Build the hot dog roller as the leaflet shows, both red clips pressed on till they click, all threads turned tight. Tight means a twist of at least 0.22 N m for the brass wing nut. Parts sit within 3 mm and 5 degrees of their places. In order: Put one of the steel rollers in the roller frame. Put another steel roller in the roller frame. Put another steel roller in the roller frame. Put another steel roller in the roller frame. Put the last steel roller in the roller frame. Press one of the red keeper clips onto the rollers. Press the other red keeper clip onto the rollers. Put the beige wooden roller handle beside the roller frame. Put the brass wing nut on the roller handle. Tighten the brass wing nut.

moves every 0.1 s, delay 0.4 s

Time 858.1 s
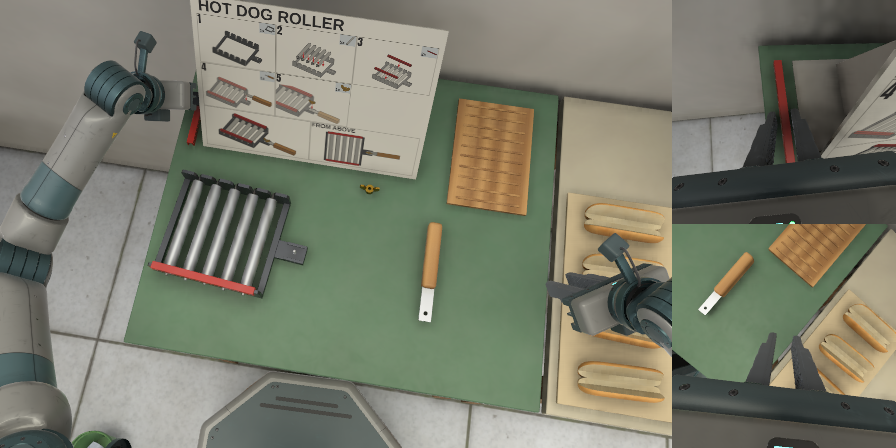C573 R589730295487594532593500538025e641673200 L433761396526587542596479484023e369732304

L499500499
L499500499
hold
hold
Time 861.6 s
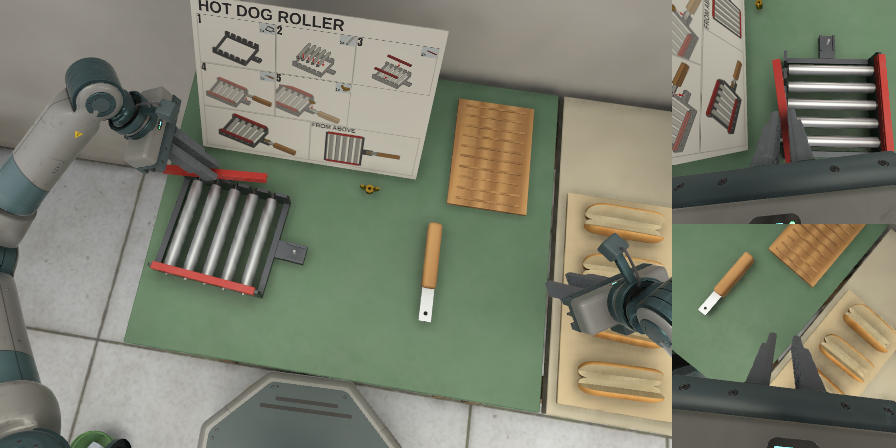C573 R589730295487594532593500538025e641673201 L447746351544589487485493401012e359721305

hold
hold
L500504499504500500500
L500508499507500500500
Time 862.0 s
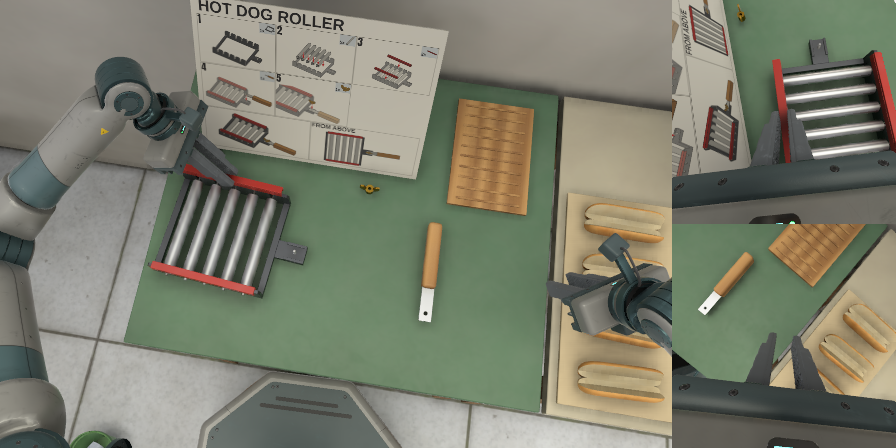C573 R589730295487594532593500538025e641673201 L453748349542589483473494404012e365721309

L500511499
L499512499
L500513499502500499500
L500514499
L500513499
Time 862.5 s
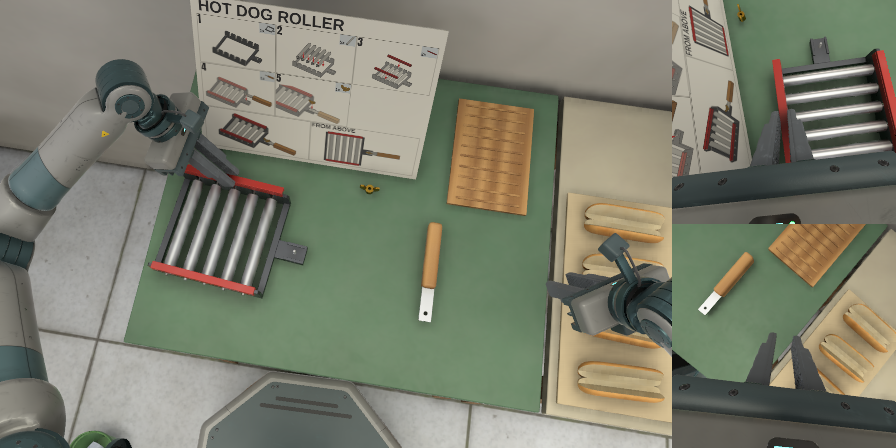C573 R589730295487594532593500538025e641673200 L453749349542589485473497404012e365722308

L501512499
L501514499
L501516499
L501516499
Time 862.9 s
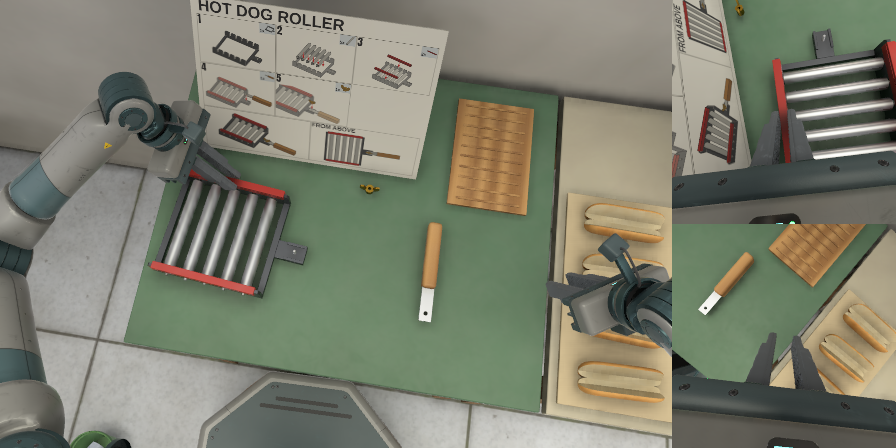C573 R589730295487594532593500538025e641673201 L453753349543590489473501404012e363724306

L501515499
L501510499
L500504499
L499500499
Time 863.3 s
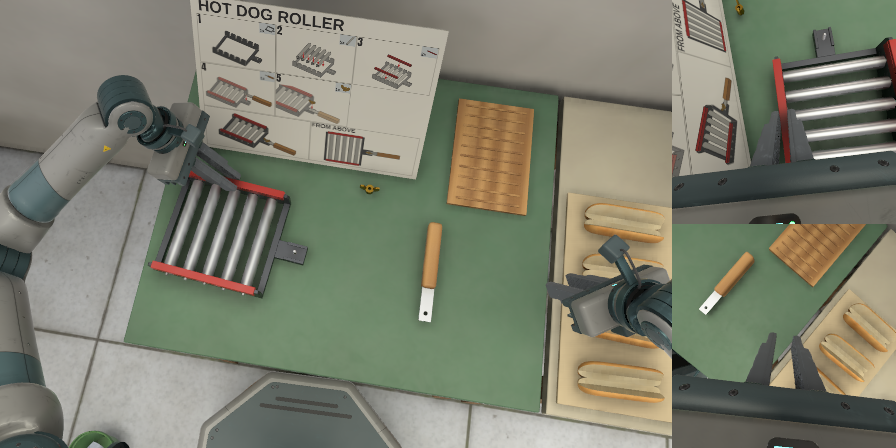C573 R589730295487594532593500538025e641672201 L453753349544589489473502404012e363724306

L499498499500500501512
L499497499
hold
L499495498
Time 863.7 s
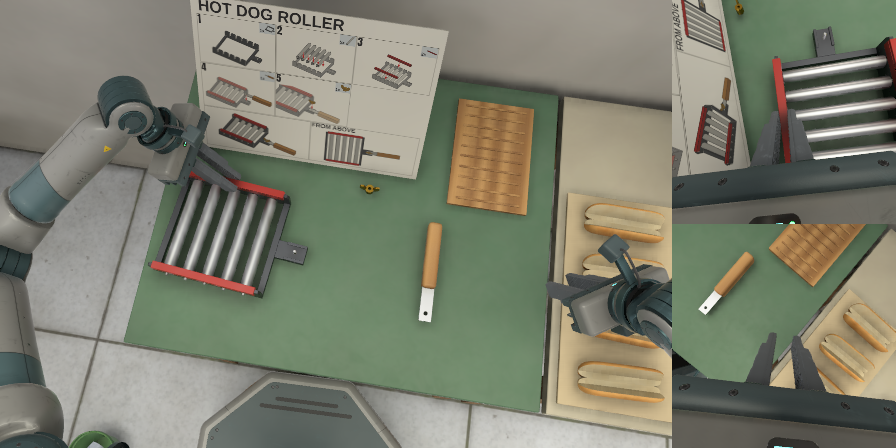C573 R589730295487594532593500538025e641673201 L453754349544589489473501404012e363725306

hold
hold
hold
hold
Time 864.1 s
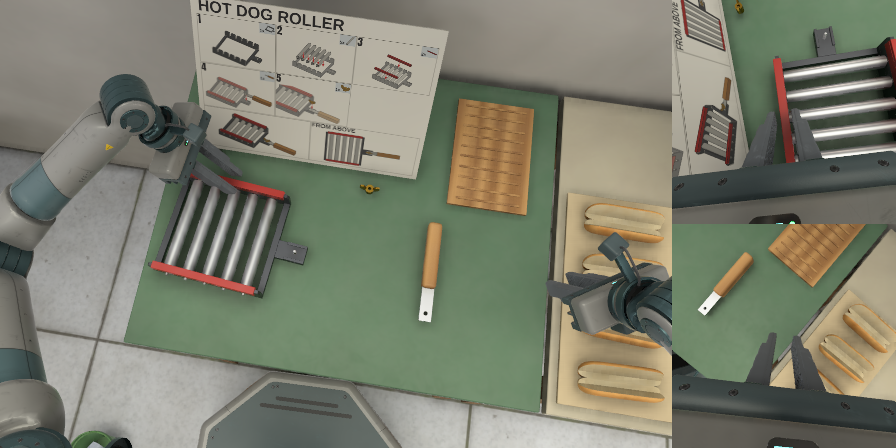C573 R589730295487594532593500538025e641673201 L454754349543590489473501404024e363724306

hold
L499493499
L502486499500499500500
L513479494500494500500
L527476488500487501500
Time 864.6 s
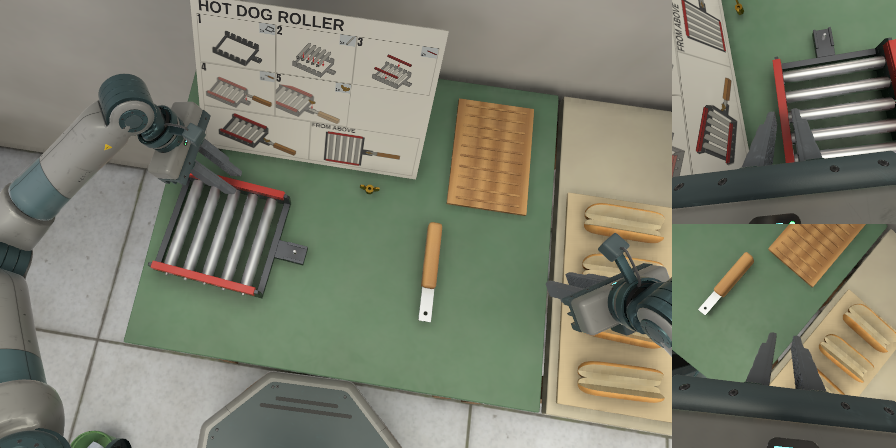C573 R589730295487594532593500538025e641673201 L453753349543590489473501404024e363724306

L539478483500480501500
L546482479500476501500
L548488478500474501500e534511512
L550491477500473501522
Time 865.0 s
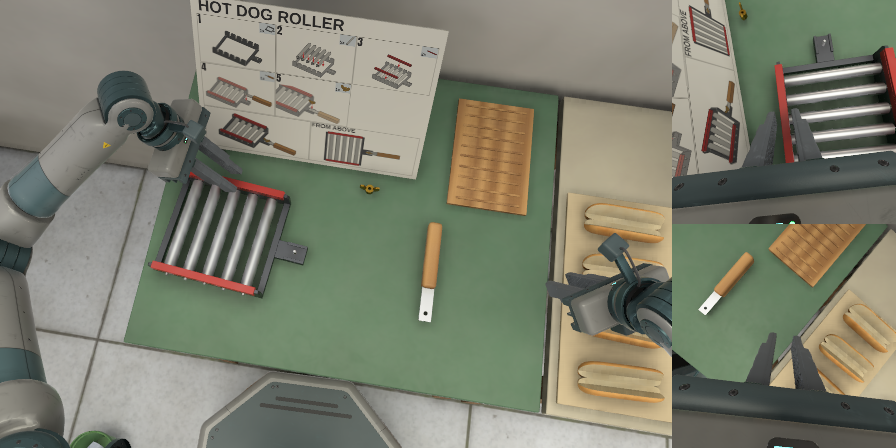C573 R589730295487594532593500538025e641673201 L455749348543590490476501403024e364723307

L550493477500473500500e543510514
L550494477500473500500e542499518
L550495477500473500500e543492521
L549495477500473501500e544482525
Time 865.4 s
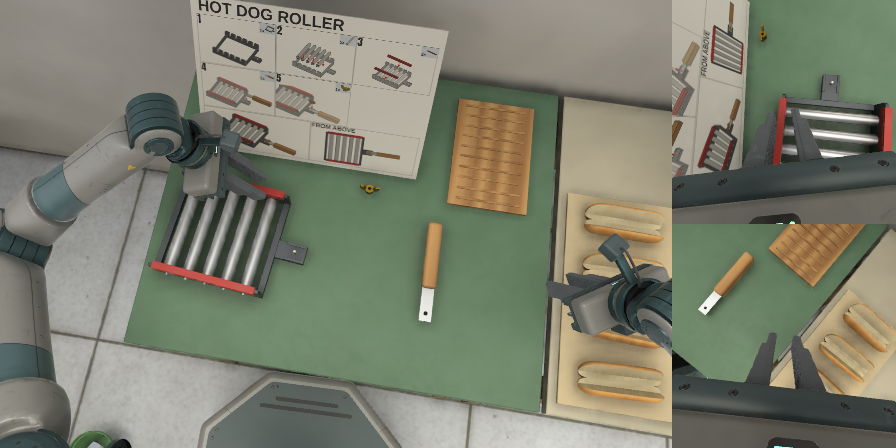C573 R589730295487594532593500538025e641673201 L469744342543591501501501400024e371724311

L549497477499473500500e547478525
L549497477499473500500e551472526
L548498476499472500500e555469525
L548498476499472500500e560465524
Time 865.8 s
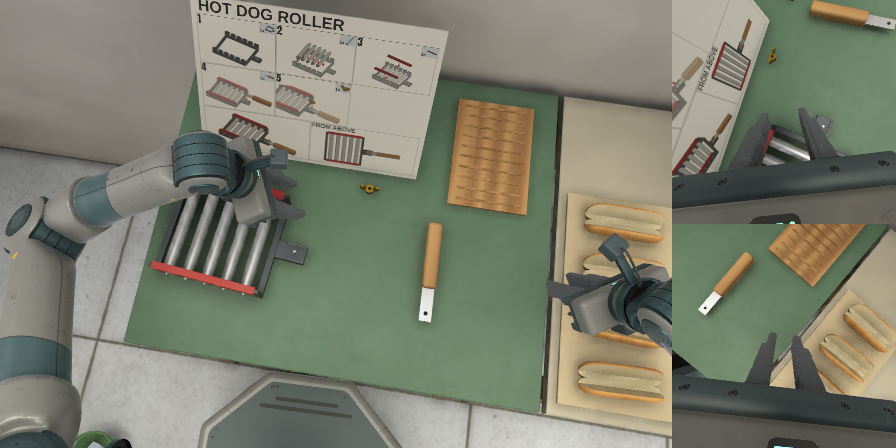C573 R589730295487594532593500538025e641673201 L485743335539591513529501404046e384725316

L548499475499473500500e563463521
L548500476499473500500e568461517
L548501476499473500500e571460512
L547502475499473500500e573459507
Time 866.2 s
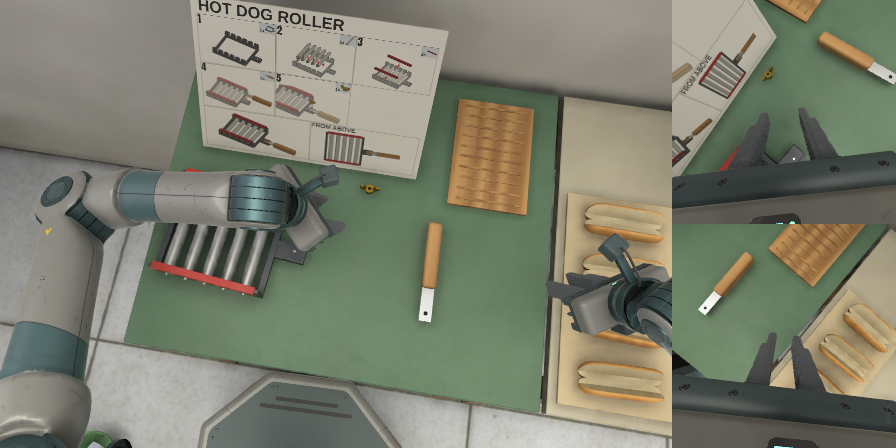C573 R589730295487594532593500538025e641673201 L500742328533592523556501417046e399717323

L547503475499473500500e573459502
L547504475499473500500e575459496
L547505475499473500500e574460491
L546506475499473500500e572462486
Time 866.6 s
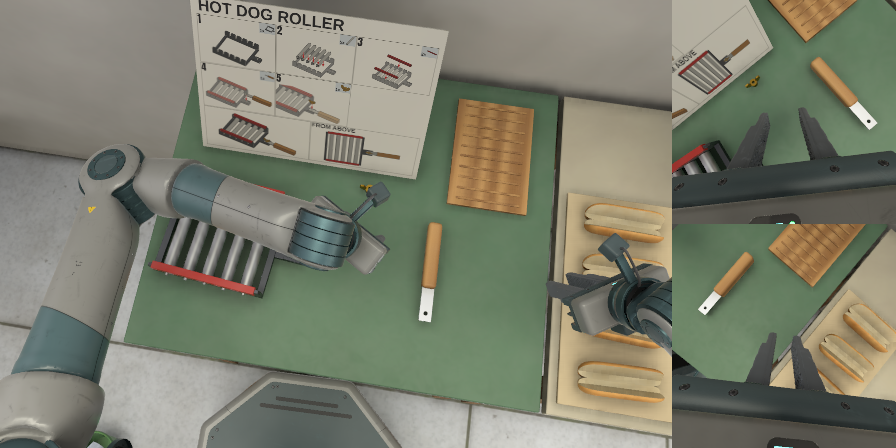C573 R589730295487594532593500538025e641673201 L515743321525592531577500437046e420706329

L544510476499475500500e568463482
L539512478499479500500e559474480
L527511485499486499500
L515506491
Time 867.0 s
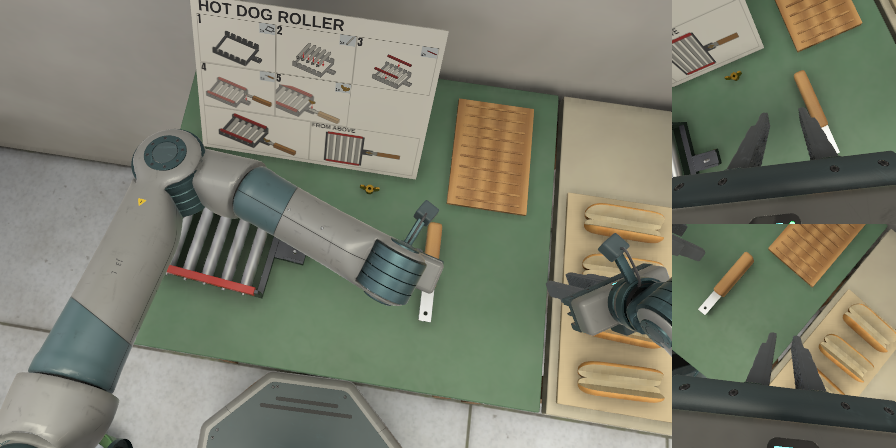C573 R589730295487594532593500538025e641673201 L530744313514593535592501462046e443693329

hold
hold
hold
hold
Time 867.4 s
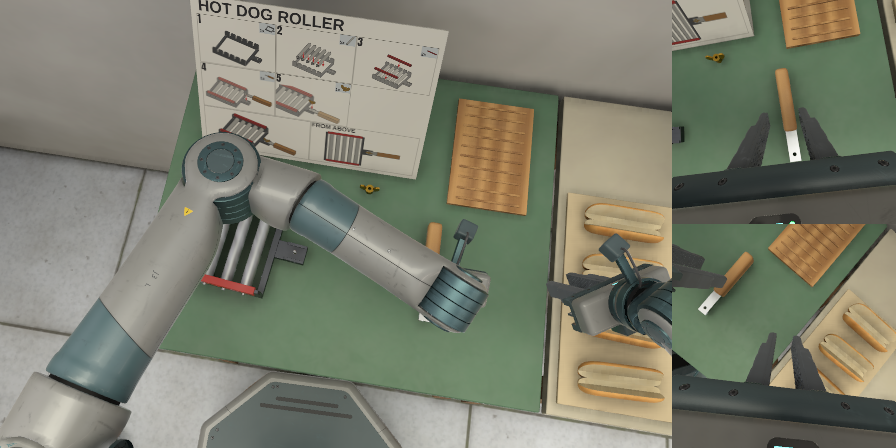C573 R589730295487594532593500538025e641673201 L542748307506593537598501482046e462684323

L499512498
L498525498
L498534498
L498535499
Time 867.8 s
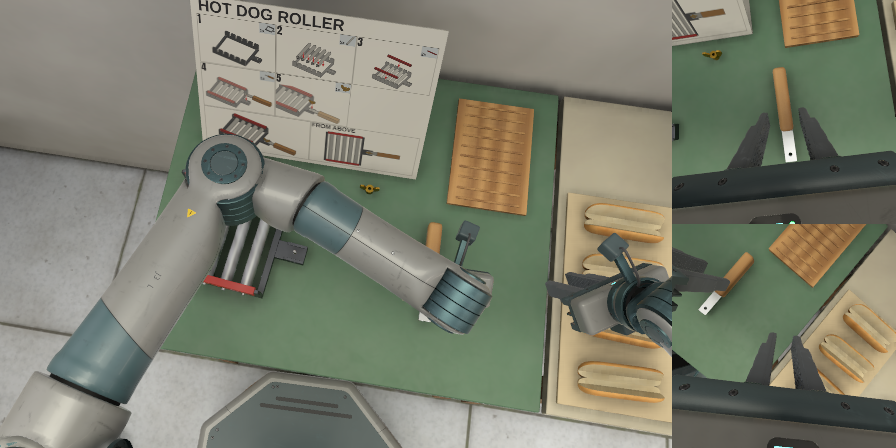C573 R589730295487594532593500538025e641672201 L543748306506593536599500484046e464684322

L499528499
L499522498
L499513499
L499507499
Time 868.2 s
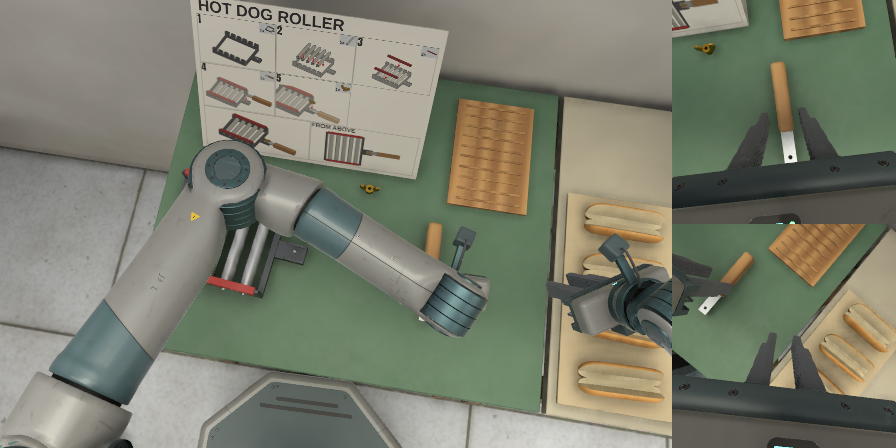C573 R589730295487594532593500538025e641672201 L543755306506593536599500484046e463687322

hold
hold
hold
L499499499500500500469
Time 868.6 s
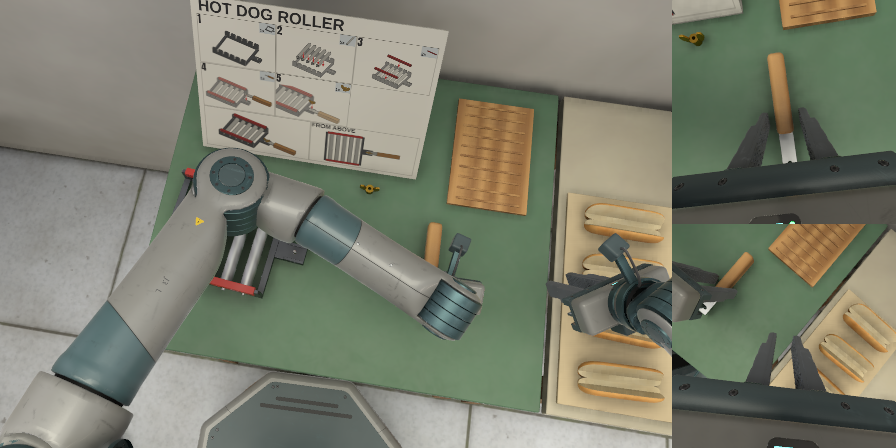C573 R589730295487594532593500538025e641672201 L543762306506593536599500483046e463692321

hold
hold
hold
hold
hold
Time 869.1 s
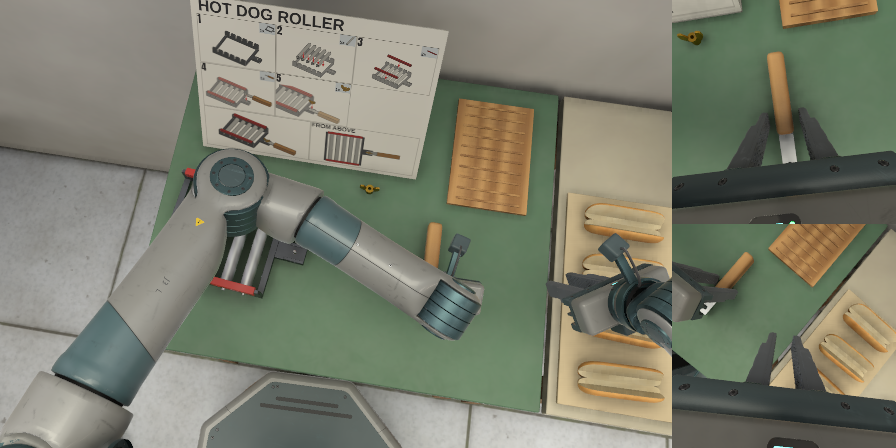C573 R589730295487594532593500538025e641672201 L543763306506593536599500484035e463693321

L499493499
L498487499500501500500
L495479500500507500500
L491474501501514500500
L486474502501521500500
L483476503500525500500
L479481503500526500500
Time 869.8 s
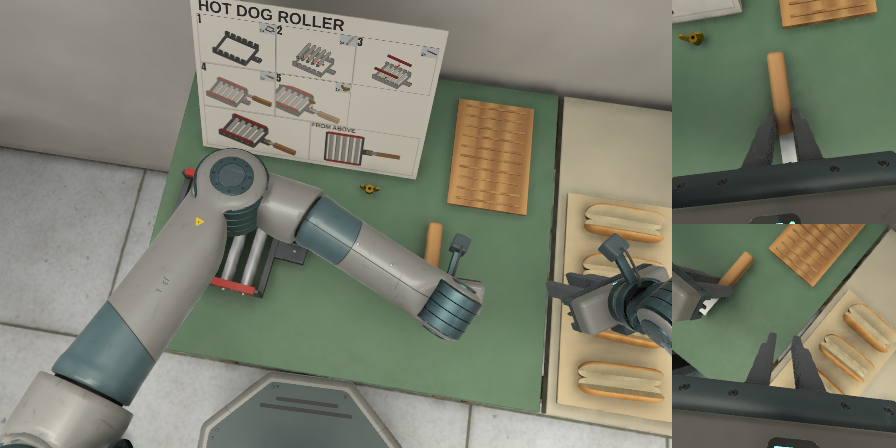C573 R589730295487594532593500538025e641672201 L543762306506593536599500483025e463692321

L477484503500526500500
L475488503500526500500
L474490503500526500500
L473492503500527501500
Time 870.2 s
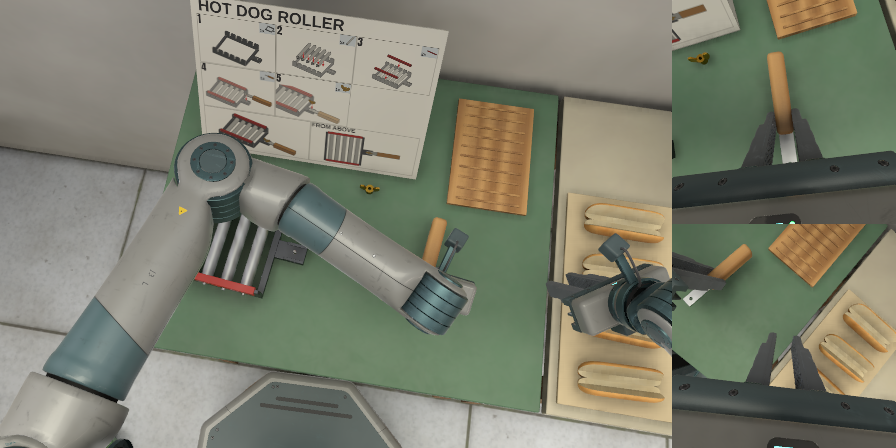C573 R589730295487594532593500538025e641672201 L539754306513593535594500466025e457686325

L473493503500527500500
L472495503500527500500e452488509
L472496503500526500500e453489507
L472497503500526500500
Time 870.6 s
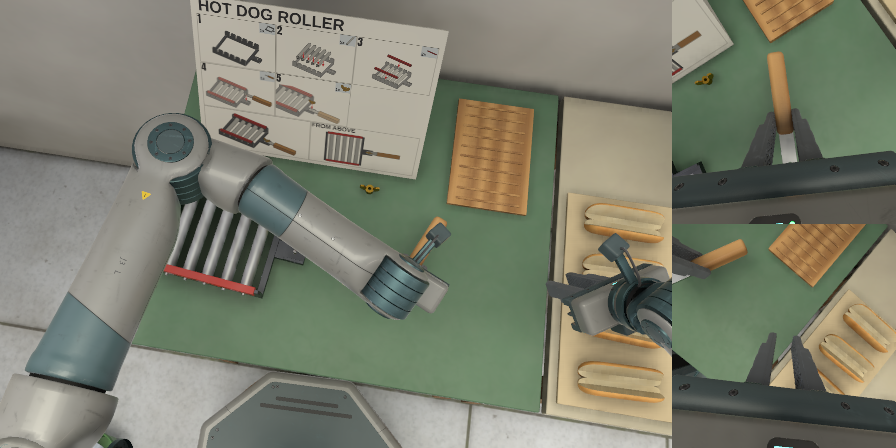C573 R589730295487594532593500538025e641672201 L533750308522593530581500441025e444682330

L472498502500526500500
L472499503500526500500
L471501503500526500500
L471502502500527500500
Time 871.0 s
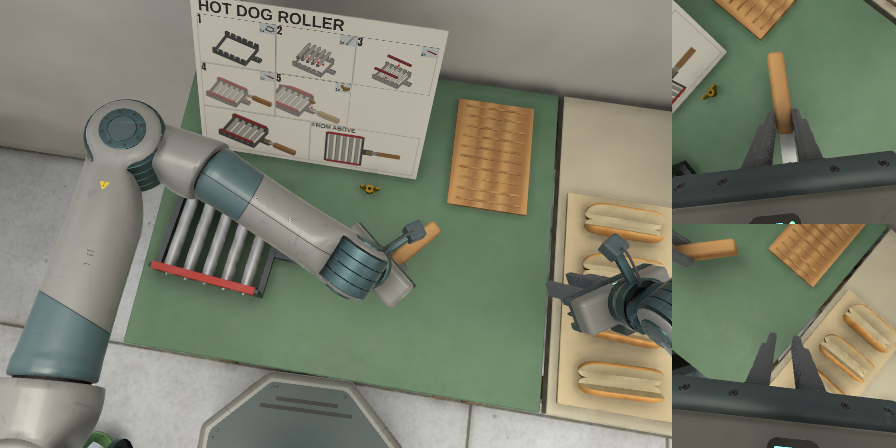C573 R589730295487594532593500538025e641673201 L524749309530593523560500420025e429679333

L471504502500527500500
L472505502500527500500
L472507502500526500500
L472510502500526500500
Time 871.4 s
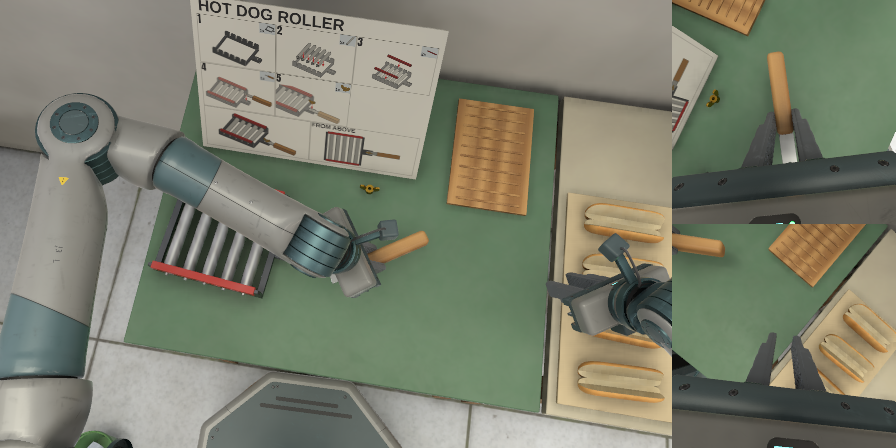C573 R589730295487594532593500538025e641673201 L516749311535593514536500407025e415677334

L473512502500526500500e470502494
Re500500502 L476516501500525500500e475504495
L479518501500523500500e480505496
L485515500500516500500
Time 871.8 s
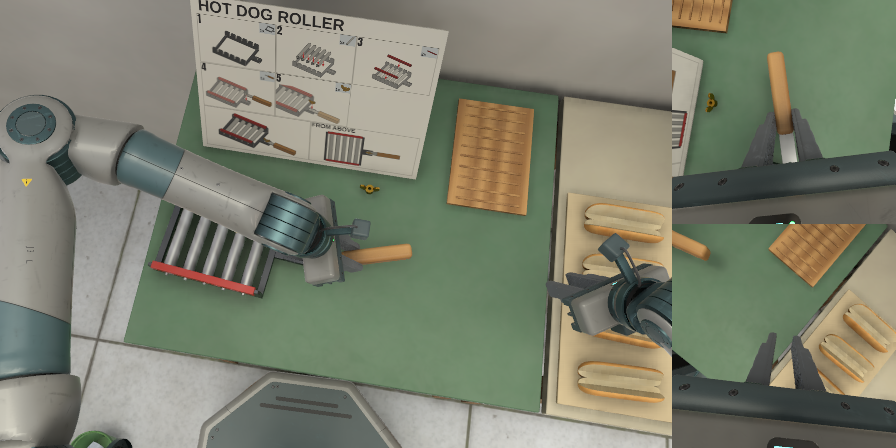C573 R589730295487594532593500538025e641673201 L508751312537593503508500400025e402677333

L492508500
hold
hold
hold
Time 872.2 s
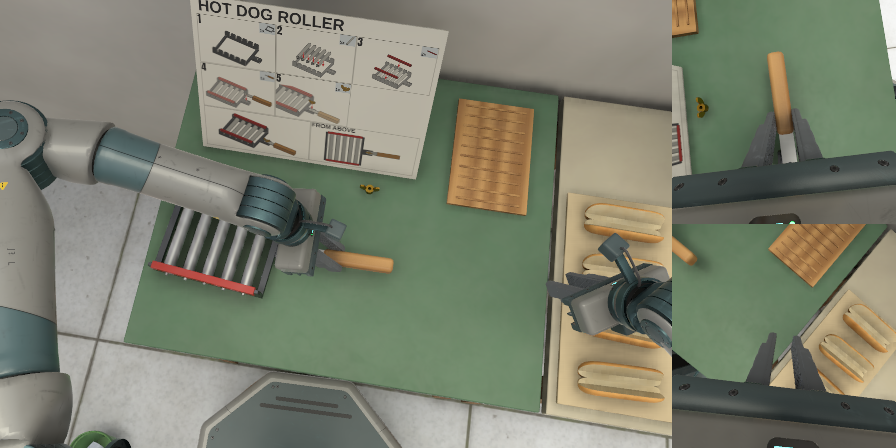C573 R589730295487594532593500538025e641672201 L500755312536593493481500402025e393678332

hold
L499501499
L499502499
L499504499
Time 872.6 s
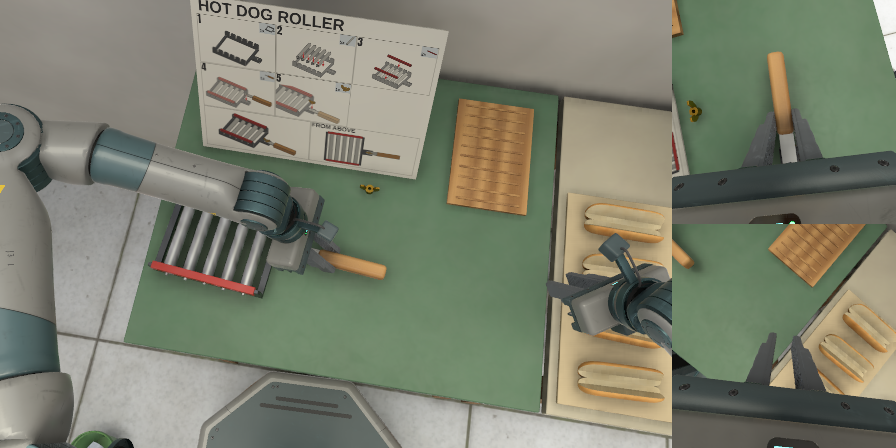C573 R589730295487594532593500538025e641674201 L498758312536593490473500404025e391679332

L499505499
L499507499
L499508499
L499508499
L499507499
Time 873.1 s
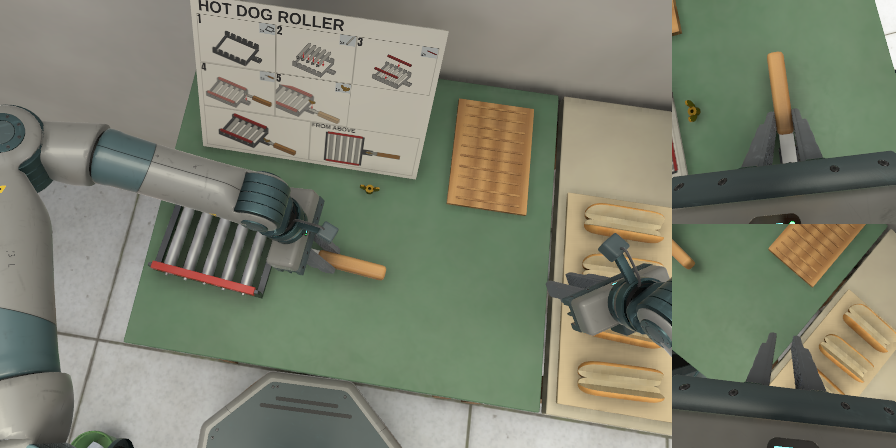C573 R589730295487594532593500538025e641674201 L498759312535593490473500404025e391680332

L499506499
hold
L499502500
hold
